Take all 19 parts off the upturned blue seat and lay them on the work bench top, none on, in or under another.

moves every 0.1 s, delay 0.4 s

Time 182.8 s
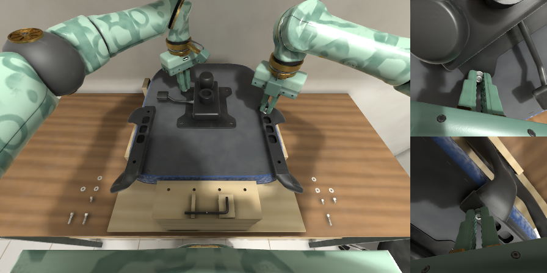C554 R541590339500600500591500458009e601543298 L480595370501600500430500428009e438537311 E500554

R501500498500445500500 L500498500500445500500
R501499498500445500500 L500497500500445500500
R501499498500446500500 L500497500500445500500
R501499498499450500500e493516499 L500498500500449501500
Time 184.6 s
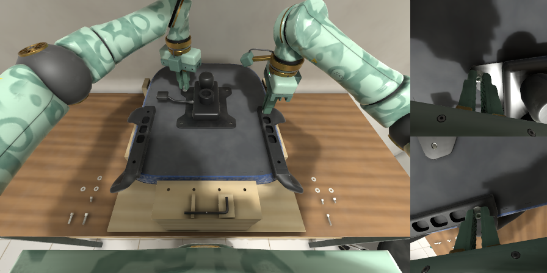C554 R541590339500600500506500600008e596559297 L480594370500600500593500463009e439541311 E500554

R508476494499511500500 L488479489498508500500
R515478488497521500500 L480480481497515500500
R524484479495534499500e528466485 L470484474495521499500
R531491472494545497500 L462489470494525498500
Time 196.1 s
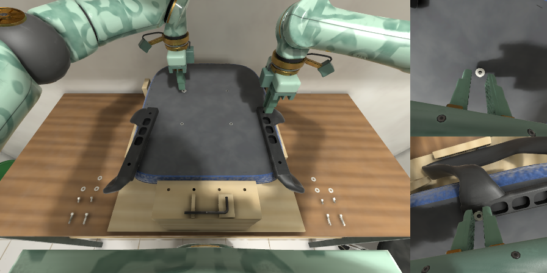C554 R542589339500600500500500400014e602534298 L479592369500600500498500600022e436531311 E500554

L500510501
L500509500
L501506499
L500502500
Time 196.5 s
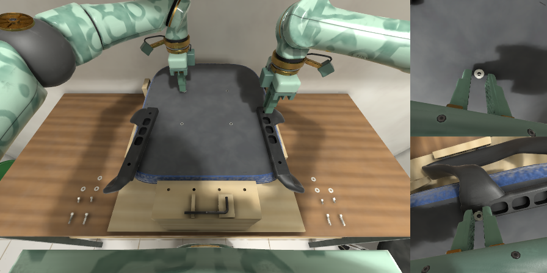C554 R542589339500600500500500400014e602534297 L479594369500600500498500600022e437532311 E500554

L500501500
hold
hold
L500501500500500500478
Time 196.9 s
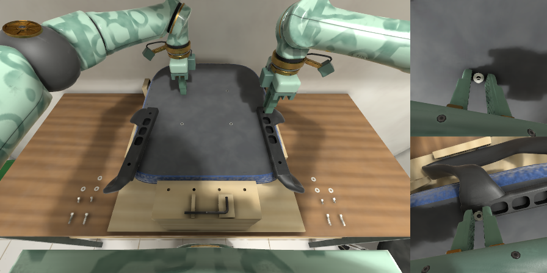C554 R542589339500600500500500400014e602534298 L479598370500600500498500600022e438534311 E500554

hold
hold
hold
hold
hold
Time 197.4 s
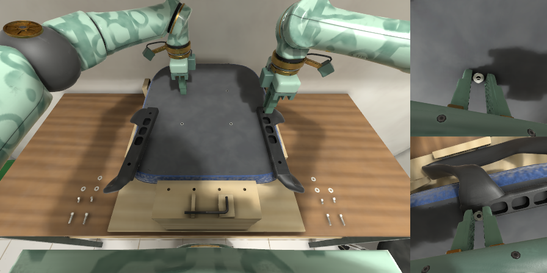C554 R542589339500600500500500400014e602534298 L479598370500600500498500600015e438534311 E500554

R500497500 L500498499
R500494500 L499493499
R502489498 L495483497500499500500
R506486496 L490476492500497500500
R514486493 L479474485500494500500
R524487490 L467475479500491500500
R534490485 L456482474499489500500
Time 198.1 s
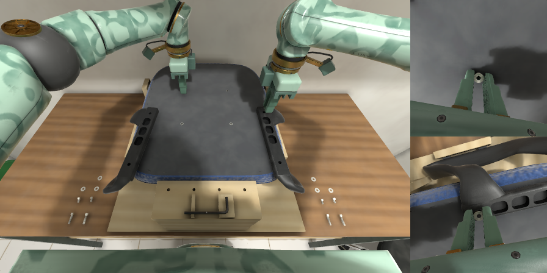C554 R542588339500600500500500400014e602533297 L479596370500600500498500600015e437534311 E500554

R541494480 L450490471499488500500
R544498478 L448496471499488500500
R544500477 L446499471499487500500
R542505477 L445500471499487500500
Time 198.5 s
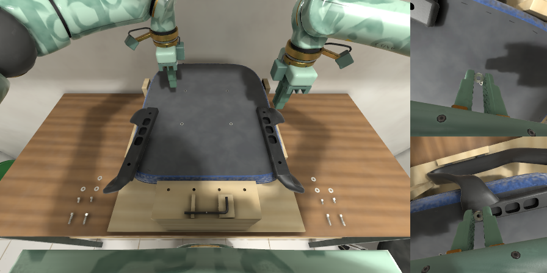C554 R549582336500600500500500400014e607530293 L470586364500600501490499599015e423526309 E500554

R539512478 L445500471499488500500
R535522480 L447502470499488500500
R531530482 L450506470499488500500
R528536484 L455516469499487501500
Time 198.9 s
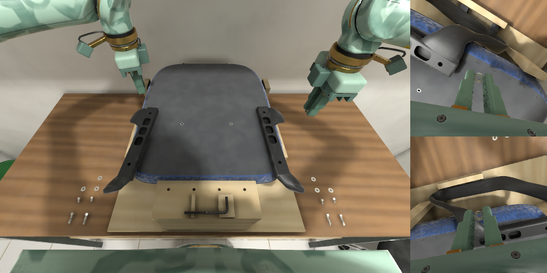C554 R567581327500600501500501400014e621531279 L448583352500600501472499596015e398524299 E500554

R526539484 L461526468499487501500
R525540485 L465534467499488500500
R523541487 L469539466500488500500
R520543490 L472543468500488501500
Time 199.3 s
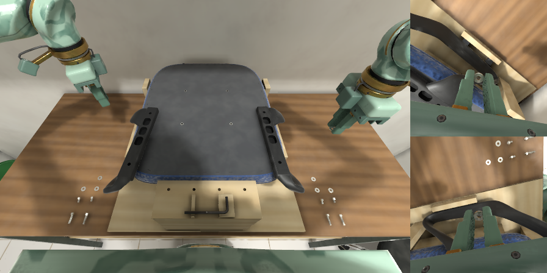C554 R583590319500600500500500400014e630536264 L425584339501600501455500589015e378526283 E500554

R517545492 L474545472500488500500
R515546494 L478549478500488500500
R514546495501500499500 L481552484500488500500
R513544496 L483554489500488500500
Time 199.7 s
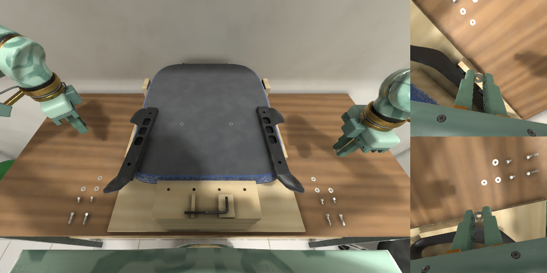C554 R594608313500600500500500400014e634541253 L409599324500600500438500579015e367533266 E500554

R512541496 L484555490500488500500
R508533497 L486550492501490500500
R505524498 L490540494501492500500
R503515499 L494528496500495500500
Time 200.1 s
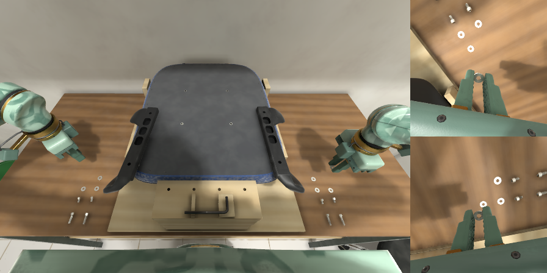C554 R600628310500600500500500400014e634545252 L399620314500600500425500566015e363540257 E500554

R501508499 L497516499500498501500
R500504499 L499508500
R500502500 L500503499
L500501500
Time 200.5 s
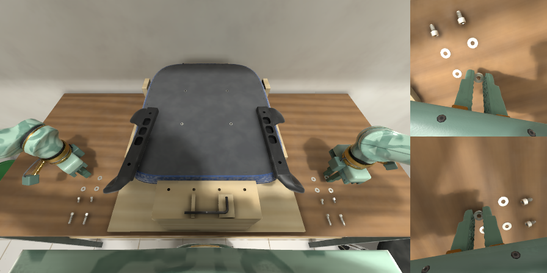C554 R604644309500600500500500400014e633549254 L393642311500600500415500553015e364547258 E500554

hold
hold
hold
hold
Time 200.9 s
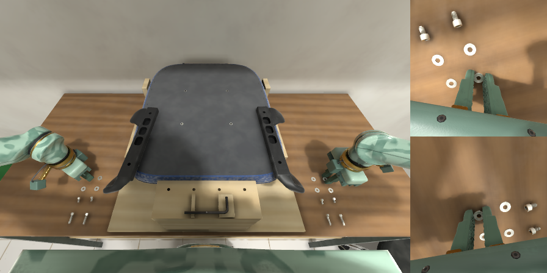C554 R604646309500600500500500400014e632550255 L393647310500600500415500552015e365548260 E500554

hold
R500500501
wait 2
R500499500
R500499500500500500510 L500501500500500500510
R500500500500500500509 L500500500500500500508
R500499500 L500498499
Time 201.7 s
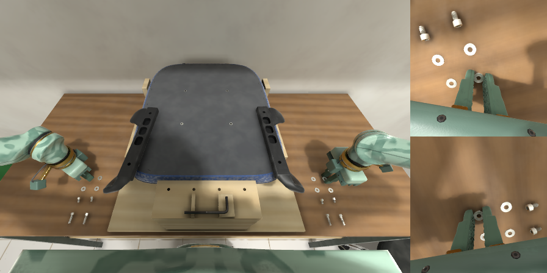C554 R604646309500600500500500400014e632551255 L393647310500600500415500552015e365548260 E500554

R499491500500499500500 L500491500500499500500
R498480500500496500500 L502480500
R494466500500489500500 L507465499500497500500
R489453500499483500503 L511452500500493500500
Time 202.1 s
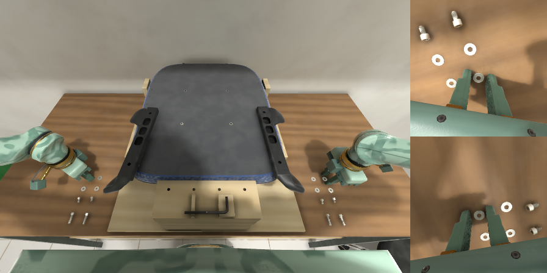C554 R604646309500600500500500400023e632551255 L393647310500600500415500552023e365548260 E500554

R485446500499476500500 L514445500500491500503
R482443501499471501504 L517443501500490500505
R479443502499470501500 L521443501499490500500e498484499
R476445502500471500505e499488507 L524444501499490500505
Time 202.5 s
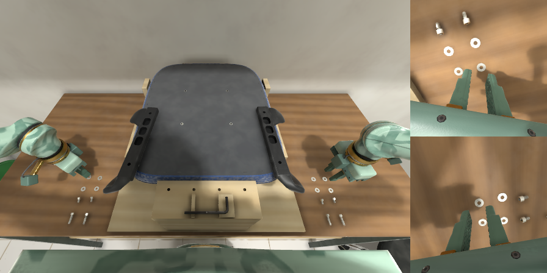C554 R603635309500600500512500401023e633547253 L395636310500600500412500548023e364545256 E500554

R471447503500472500500e497488514 L528446502499490500500
R467450504499473501505 L532450503499491500506
R462454505499473501500 L537453504500491499500
R459461505499474500507 L541460504500491499507
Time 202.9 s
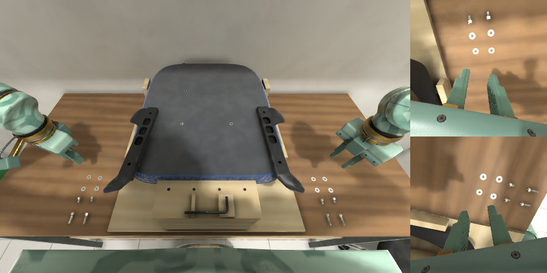C554 R595610310500600500551500414033e635542250 L403611311500600501406500535033e362539253 E500554

R452473505499474500500 L547472504499492500500
R446485506500474500507 L553485505499492500506
R445495507500475501500 L555495505500491500500
R446501506500477501503 L554501505500492499503
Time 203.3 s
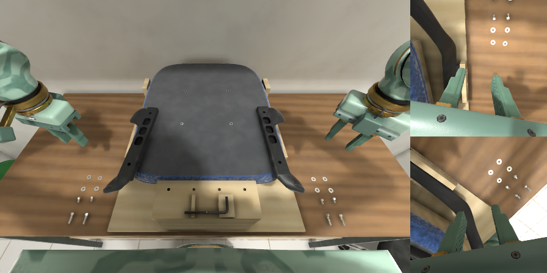C554 R580589311500600501581500442045e633537258 L417589312500600501402500521046e364533260 E500554

R453505503500480501500 L546505503500493499500
R463507502500484500500 L536507502500494499500
R475506501500489500500 L525507501
R485504501500494501500 L515505501500498499500
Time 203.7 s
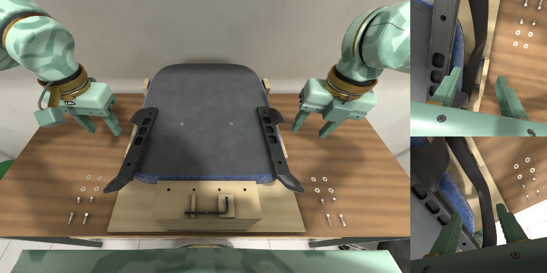C554 R557583314500600500597500477055e623535277 L440584314499600500400499508055e375530278 E500554

R493502500 L507503500
hold
hold
hold
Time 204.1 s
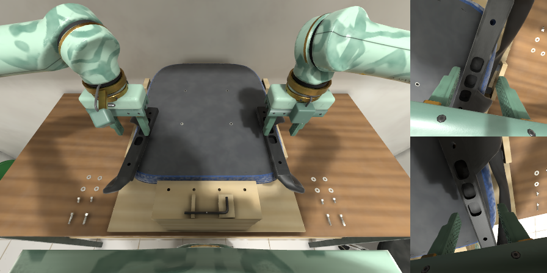C554 R543586315501600500600499499055e612536290 L454586316500600500400500501055e386531291 E500554

R500502500500499500500 L499502498500504500500
R500505499 L498505496500507500500
R500510499500499500500 L498509495500508500500
R501514499500499500500 L498513495501508500500
R501516499500498500500 L499515497
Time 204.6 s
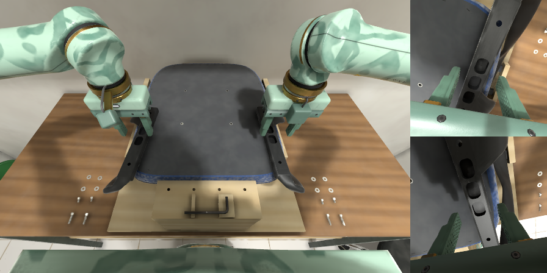C554 R542586315500600500600500499055e610537291 L455587316500600500400500500055e387532292 E500554

R501515499 L500515499500501500500
R500511499500499500500 L500512500
R500507499 L500507500
R500503499 L500503500
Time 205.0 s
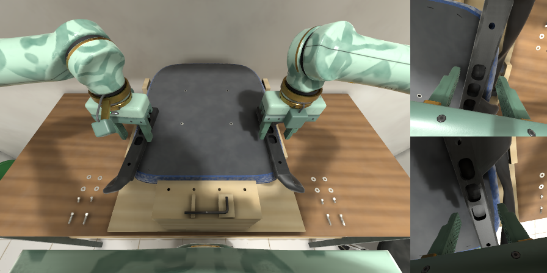C554 R542591315500600500600500501055e611540291 L454591314500600500401500512055e386534291 E500554

hold
hold
R500500500500500500460 L500499499500500500460
R500500500500500500460 L500499499500500500460
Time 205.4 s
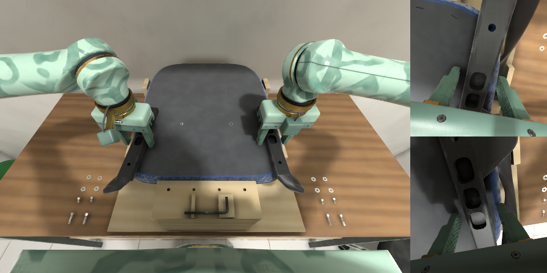C554 R542596315500600500600500503055e611543291 L454596314500600500401500513055e386537291 E500554

R500499499500500500466 L500500499500500500460
L500500500500500500490
L500500500500500500490
L500500500500500500490
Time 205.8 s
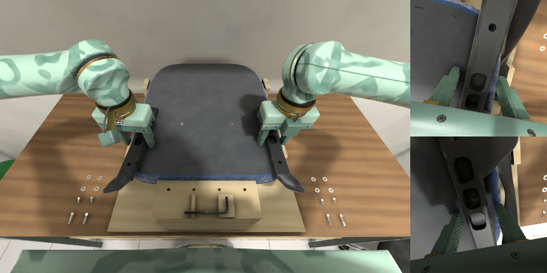C554 R542596315500600500600500503034e611544291 L454597314500600500401500513055e386537291 E500554

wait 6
R500499499
hold
hold
R500494499 L500495500500499500500
R500488499 L500489501500497500500
R500479501501501499500 L501479502501495501500
R502473500502502499500 L500473503502493502500
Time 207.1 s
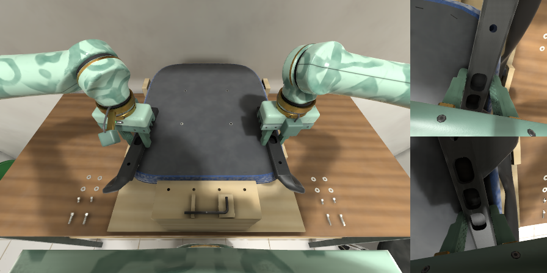C554 R542596314500600500600500503033e611544290 L454597314500600500401500513034e386537291 E500554

R510472501502502496500 L491472504502494504500
R520476503502501492500 L480476505501495508500
R534483505501500486500 L466484506501497514500
R546490506501500482500 L455491507501499518500
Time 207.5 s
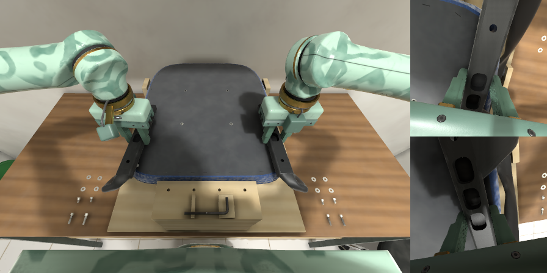C554 R542592314500600498600500502033e611541290 L455592314500600499400500508034e386535291 E500554

R551495508501500481500 L450495509501500519500
R551499509501499480500 L449499511501500520500
R550506512501499481500 L451505514500500519500
R549511515501500482500 L453511517500500517500
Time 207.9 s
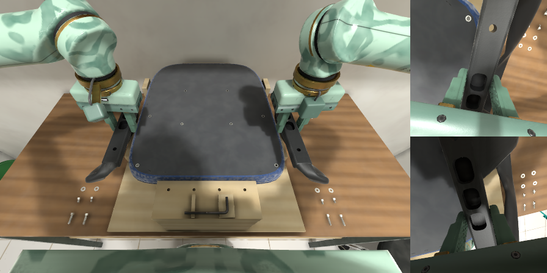C554 R551583316512599499599488500033e612531289 L446583317488599500401488501034e385527290 E500554

R548515515500500483500 L455514519501500517500
R547515515500500483500 L455515520501500517500
R547515515501500482500 L456515520501500517500
R547515516501500482500 L455515520501500517500
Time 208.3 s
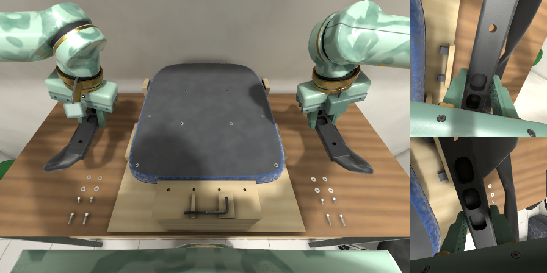C554 R573583320539592500592461500033e616528285 L424584322461592500408461501034e384520287 E500554

R545516516500500483500e500512501 L456515520501500517500
R543517515500500483500e497513503 L458517520501501516500
R538522516501500483500e494519506 L463521520501501516500
R531527516501499485500e490524509 L470527519501500515500
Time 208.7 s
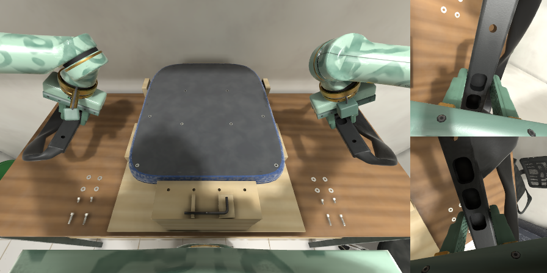C554 R593590327559580499580441500033e617533284 L404591331440580499420440500034e385521288 E500554

R523534517501500487500 L478534518501500513500
R517537517501500488500 L484538519502501512500
R514540516501499488500 L486541517501501511500
R512538515501499489500 L488540515501501510500
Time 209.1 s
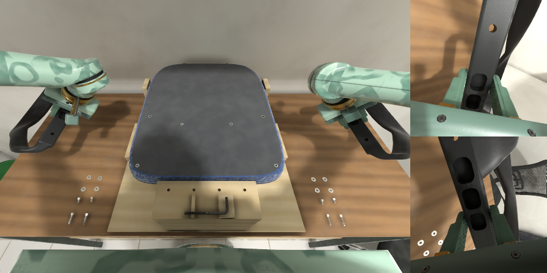C554 R611599335576565499565424500033e617540285 L386600340424565499435424501034e388526292 E500554

R509536510501500492500 L492538511501501508500
R505533505501500494500 L495534507501501506500
R503528502 L498529502
R501522500 L499524499
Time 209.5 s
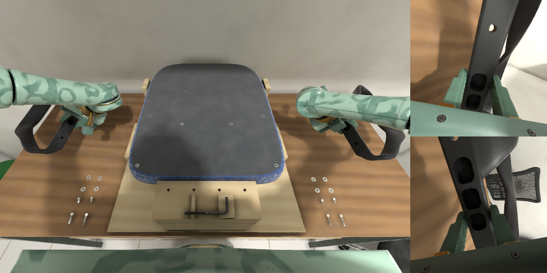C554 R620617343585553500553415501033e609553290 L377617348415553499447415500034e398541299 E500554

R500515499 L500517499
R500510499 L500510499
R501505499 L500505499
R500502499 L500503499
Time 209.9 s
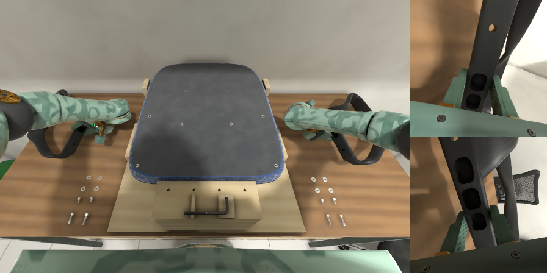C554 R622632346588547499547412501033e600564293 L375632352412547499453412501034e407557301 E500554

R500500499502500497500
hold
hold
hold
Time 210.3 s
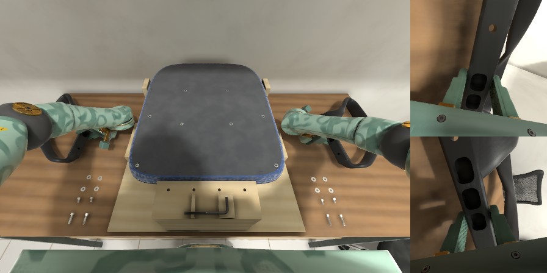C554 R622638346588547499547412501033e596567294 L375638352411546500454411500034e411563301 E500554

R500498499500500499510 L499501499500500500510
R500498499500500499504 L499501499500500500504
R500499499
hold
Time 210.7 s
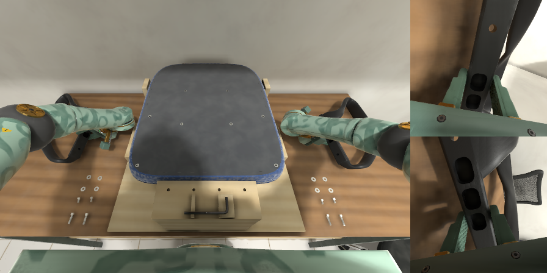C554 R622639346589547500547411500033e596568294 L375639352411545500455411499034e411564301 E500554

R500500500500500500503 L500499499499500499503
R501499500500500502500 L500499500500500497500
R501499499501500505504 L499499500500500494504
R502499499501500509500 L497499499500500491500
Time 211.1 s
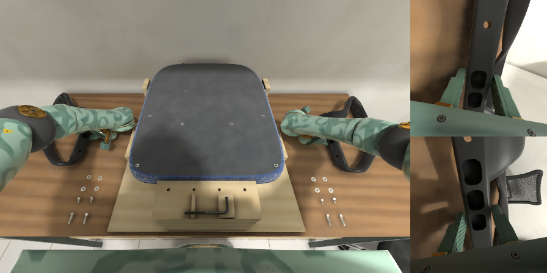C554 R622638346589546500546411500038e596568294 L375639352411545500455411499038e411564301 E500554

R502500499500500513503 L497499499500500487504
R503501499500500516500 L497500499500500484500
R502501499500500517503 L498501499500500483500
R502501500500500517500 L499501499500500483503
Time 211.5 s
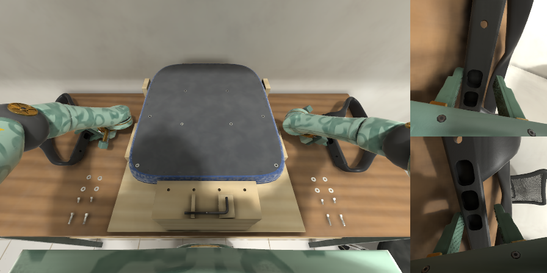C554 R623639346586551500551414500046e597567293 L374640352414551500449414500046e409563300 E500554

R500502500500500517504 L500501500500501483506
R499502499501500517500 L501501500500501483500
R499500499501500516500 L501500500500500484503
R498498499500500515500 L502499499500500485500
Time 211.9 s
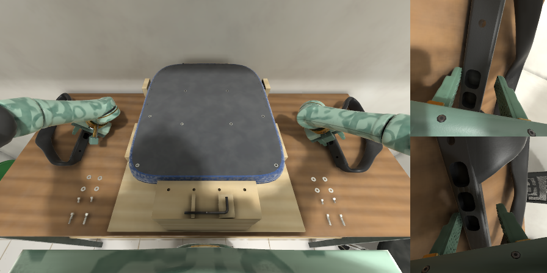C554 R624640346571570500570429500052e605562290 L373640352429570500430429500053e399557297 E500554

R497497500500500513504 L502498499501500487500
R498497500500500509500 L502497500501500491500
R498495500500500506500 L502495500500500494500
R499490500500500506500 L501492500500500495500
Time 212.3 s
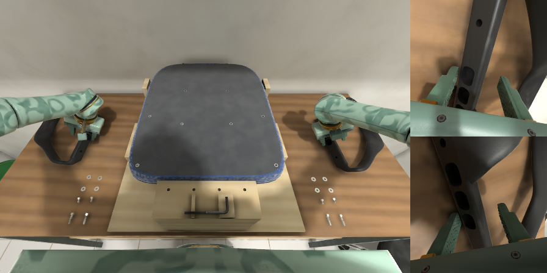C554 R623640346551586500586449500056e612559285 L374641352448586500414448500059e391555293 E500554

R498480499500500508500 L501485499500500494500
R496468498500500511500 L502476499500500492500
R493459496501502513500 L504470497500500490500
R488456491501505513500 L506468494499501488500
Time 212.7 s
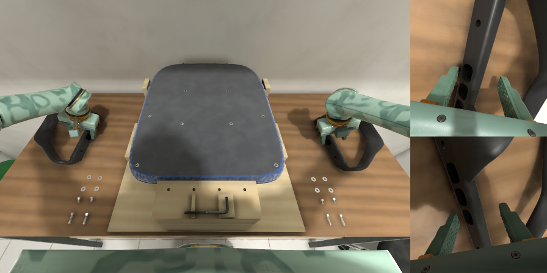C554 R622638347539592500592461500060e615557283 L375639352460592500408460500059e387553290 E500554

R481454485502508512500 L510470487499502488503
R475452480502510511500 L514474480499503488500
R471451476501512510500e513477482 L517477473499504489500
R470451475500513509500 L519480469499504490500
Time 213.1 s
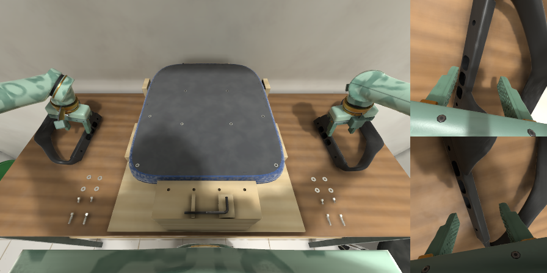C554 R620623345524597500597476498060e621551278 L376629351473596501404473500059e382548286 E500554

R471451475500514508500 L519483467499504491500
R472450474500514507500 L517487464499505492500
R474449474499514505500 L513492462499505495500
R476448473499514502500 L510496460500505497500
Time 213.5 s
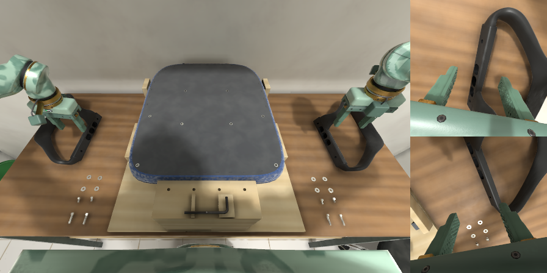C554 R609602336508600501598492482060e628542269 L383617342489599501401489506062e373542276 E500554

R477449473499514501500 L508499459500506499500
R478449473499514501500 L506500458499506500500
R479450474498514500500 L506500459499505500500
R479452475498513500500 L505501462499504500500
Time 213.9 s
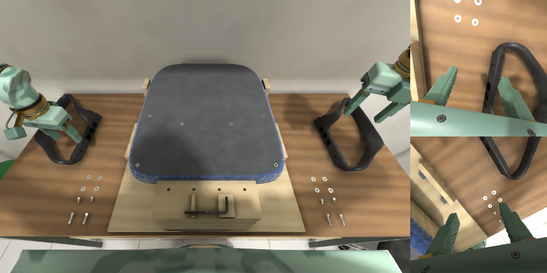C554 R598580325500600501593500462060e631535261 L389612326499600501401499513062e365539262 E500554

R482460479499511500500e496469495 L504501470499504500500
R487471485499508500500e495462489 L503500480
R493483491499505501500e496472489 L502500489
R498493497e498487494 L500500495500501500500
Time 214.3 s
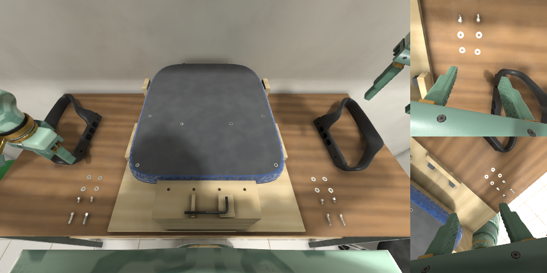C554 R588558313500600501583500444060e632527259 L393612308500600501402499522062e361539247 E500554

L500500499
hold
hold
hold
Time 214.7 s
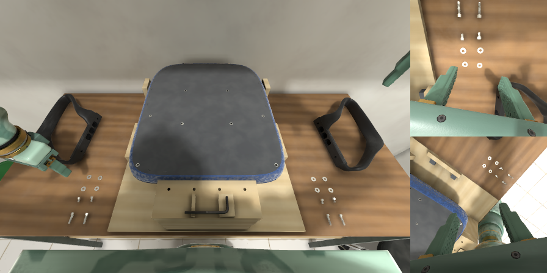C554 R584547307500600500577500436060e630514255 L394612301500600500403499525062e360539240 E500554

hold
B499502502
B498506507
B497510512
B496515516
B495519521
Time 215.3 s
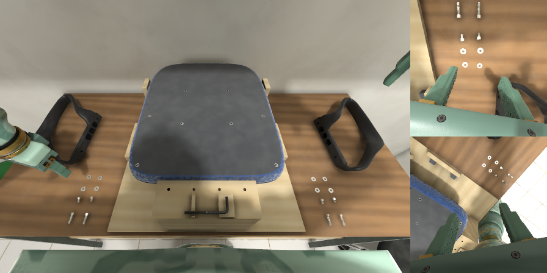C554 R584547307500600500576500436060e630513255 L394612300500600500403499525062e360539239 E500554

R499499499 B494522526
B492526530
B491530533
B490533537
